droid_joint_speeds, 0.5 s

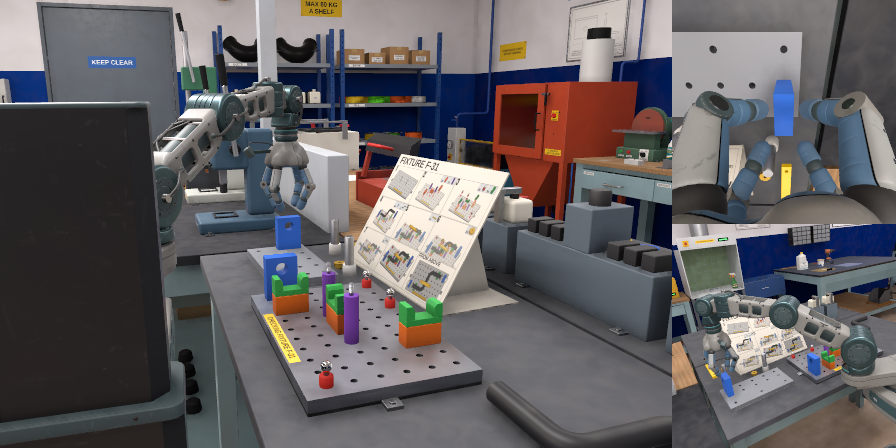R joints 22 18 54 37 3 90 -3, 612 -393 143, 0 0 -100, 77 -64 0, 53, tips 0 -36 157, 36 0 158, 0 36 157, -36 0 157. Torso joints 582. Base. Camera -790 -143 401, 94 -25 -22, -26 -96 -1

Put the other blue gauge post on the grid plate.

[-0.24, 0.33, 0.06, 0.18, -0.09, -0.24, 0.01, 0.73, 0.000, 0.014, -0.002, -0.023, 0.000, -0.005, 0.000, -0.020, -0.004, 0.020, 0.000, -0.004, -0.001, 0.000, 0.000, 0.000]
